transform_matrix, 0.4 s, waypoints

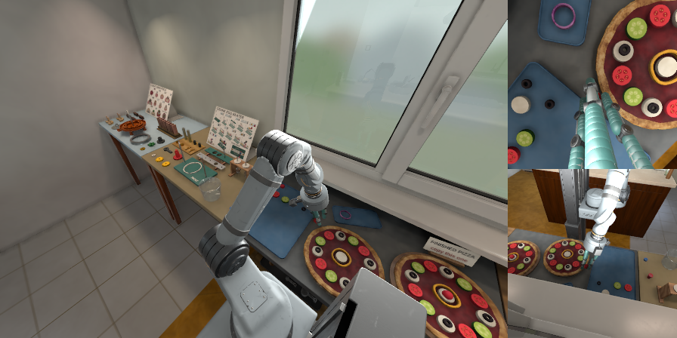R 101 -468 75, -20 -29 -93, -98 12 18, 31. Base. Camera -4 104 762, 51 -59 -63, -76 -65 0
matrix: -0.060 -0.977 -0.204 0.101 -0.949 0.120 -0.291 -0.468 0.309 0.176 -0.935 0.075; gripper: 0.031
base: 0.000 0.000 0.000

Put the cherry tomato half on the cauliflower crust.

matrix: -0.102 -0.969 -0.224 0.004 -0.948 0.163 -0.275 -0.420 0.303 0.184 -0.935 0.074
base: -0.001 0.000 0.000
